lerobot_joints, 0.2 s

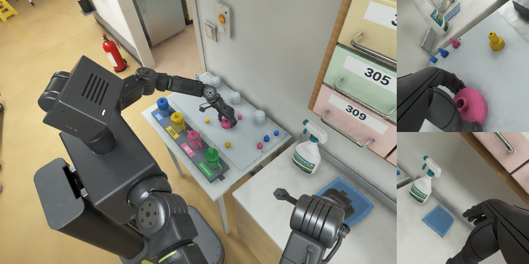R joints -63 76 91 125 87 -82 21, 376 -427 389, 0 0 -100, 100 0 0, 81, tips 13 -10 103, 18 89 104, 3 90 105, -11 90 102, -24 88 86. L joints 63 36 -95 66 114 -36 -61, 558 154 15, 1 0 -100, -34 94 0, 53, tips 13 -4 105, 20 -69 105, 5 -69 105, -8 -34 54, -18 -33 49. Torso joints 840. Base. Camera 101 -452 1009, 26 54 -80, 79 -60 -15
{"right_j1.pos": -63.3, "right_j2.pos": 75.7, "right_j3.pos": 91.5, "right_j4.pos": 125.1, "right_j5.pos": 87.2, "right_j6.pos": -81.6, "right_j7.pos": 21.1, "right_grip.pos": 100, "right_thumb_x.pos": 12.5, "right_thumb_y.pos": -10.3, "right_thumb_z.pos": 103.3, "right_index_x.pos": 17.8, "right_index_y.pos": 89.0, "right_index_z.pos": 104.3, "right_middle_x.pos": 3.3, "right_middle_y.pos": 89.6, "right_middle_z.pos": 105.3, "right_ring_x.pos": -10.6, "right_ring_y.pos": 89.9, "right_ring_z.pos": 102.2, "right_little_x.pos": -23.7, "right_little_y.pos": 87.8, "right_little_z.pos": 85.8, "left_j1.pos": 63.4, "left_j2.pos": 36.1, "left_j3.pos": -95.4, "left_j4.pos": 65.7, "left_j5.pos": 114.2, "left_j6.pos": -36.3, "left_j7.pos": -61.3, "left_grip.pos": 65, "left_thumb_x.pos": 12.6, "left_thumb_y.pos": -3.7, "left_thumb_z.pos": 104.7, "left_index_x.pos": 19.8, "left_index_y.pos": -68.7, "left_index_z.pos": 105.5, "left_middle_x.pos": 5.2, "left_middle_y.pos": -68.8, "left_middle_z.pos": 105.3, "left_ring_x.pos": -8.3, "left_ring_y.pos": -34.1, "left_ring_z.pos": 54.1, "left_little_x.pos": -17.8, "left_little_y.pos": -33.0, "left_little_z.pos": 49.2, "t1.pos": 840.4, "forward.pos": 0.0, "left.pos": 0.0, "turn_left.pos": 0.0}

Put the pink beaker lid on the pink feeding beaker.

{"right_j1.pos": -63.3, "right_j2.pos": 75.7, "right_j3.pos": 91.5, "right_j4.pos": 125.1, "right_j5.pos": 87.2, "right_j6.pos": -81.6, "right_j7.pos": 21.1, "right_grip.pos": 100, "right_thumb_x.pos": 12.5, "right_thumb_y.pos": -10.3, "right_thumb_z.pos": 103.3, "right_index_x.pos": 17.8, "right_index_y.pos": 89.0, "right_index_z.pos": 104.3, "right_middle_x.pos": 3.3, "right_middle_y.pos": 89.6, "right_middle_z.pos": 105.3, "right_ring_x.pos": -10.6, "right_ring_y.pos": 89.9, "right_ring_z.pos": 102.2, "right_little_x.pos": -23.7, "right_little_y.pos": 87.8, "right_little_z.pos": 85.8, "left_j1.pos": 64.2, "left_j2.pos": 36.7, "left_j3.pos": -95.5, "left_j4.pos": 66.9, "left_j5.pos": 114.1, "left_j6.pos": -37.2, "left_j7.pos": -60.4, "left_grip.pos": 45, "left_thumb_x.pos": 13.7, "left_thumb_y.pos": -25.3, "left_thumb_z.pos": 102.7, "left_index_x.pos": 18.8, "left_index_y.pos": -57.7, "left_index_z.pos": 104.5, "left_middle_x.pos": 5.2, "left_middle_y.pos": -58.8, "left_middle_z.pos": 103.3, "left_ring_x.pos": -8.3, "left_ring_y.pos": -34.1, "left_ring_z.pos": 53.0, "left_little_x.pos": -17.1, "left_little_y.pos": -33.4, "left_little_z.pos": 48.1, "t1.pos": 840.4, "forward.pos": 0.0, "left.pos": -0.1, "turn_left.pos": 0.0}
